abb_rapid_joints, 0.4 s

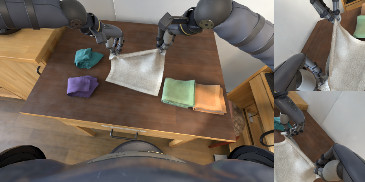R joints 68 44 -61 122 59 -80 53, 493 -90 979, -5 13 -99, 93 36 0, 0, tips 16 41 125, 22 53 126, 3 47 125, -13 47 122, -28 49 109. L joints 106 41 -117 109 83 -36 22, 528 86 927, 0 0 -100, -64 76 0, 2, tips 13 -38 124, 20 -54 126, 4 -58 125, -12 -49 121, -28 -51 110. Torso joints 656. Base. Head 0 62. Camera 114 0 1348, 47 0 -88, 0 -100 0
T_ROB_R: MoveAbsJ [67.8,44.0,-61.2,122.0,58.8,-79.8,52.7], vmax, fine, tool0;
T_ROB_R: g_MoveTo 0.0;
T_ROB_R: Set_thumb [15.9,41.2,124.7];
T_ROB_R: Set_index [22.1,52.6,126.3];
T_ROB_R: Set_middle [3.1,46.9,125.3];
T_ROB_R: Set_ring [-12.5,46.7,121.9];
T_ROB_R: Set_little [-27.7,48.9,109.1];
T_ROB_L: MoveAbsJ [106.1,41.3,-116.6,108.5,83.2,-36.2,21.9], vmax, fine, tool0;
T_ROB_L: g_MoveTo 2.3;
T_ROB_L: Set_thumb [13.0,-38.3,124.4];
T_ROB_L: Set_index [19.8,-53.6,126.1];
T_ROB_L: Set_middle [4.5,-57.6,124.8];
T_ROB_L: Set_ring [-12.1,-48.9,121.3];
T_ROB_L: Set_little [-28.0,-50.8,109.6];
Set_torso [655.7];
Set_base [0.0,0.0,0.0];
Set_head [0.0,62.0];

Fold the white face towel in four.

T_ROB_R: MoveAbsJ [65.8,43.7,-62.2,117.2,57.1,-75.8,48.8], vmax, fine, tool0;
T_ROB_R: Set_thumb [19.3,74.8,106.3];
T_ROB_R: Set_index [19.2,30.0,116.1];
T_ROB_R: Set_middle [5.2,37.2,119.6];
T_ROB_R: Set_ring [-12.5,47.5,121.9];
T_ROB_R: Set_little [-27.6,48.8,109.1];
T_ROB_L: MoveAbsJ [102.9,38.0,-117.0,102.2,84.4,-33.8,18.4], vmax, fine, tool0;
T_ROB_L: g_MoveTo 0.0;
T_ROB_L: Set_thumb [19.5,-72.5,106.7];
T_ROB_L: Set_index [19.6,-33.1,117.3];
T_ROB_L: Set_middle [4.8,-49.5,121.1];
T_ROB_L: Set_ring [-12.0,-49.5,121.1];
Set_torso [654.5];
Set_base [-0.1,0.0,0.0];
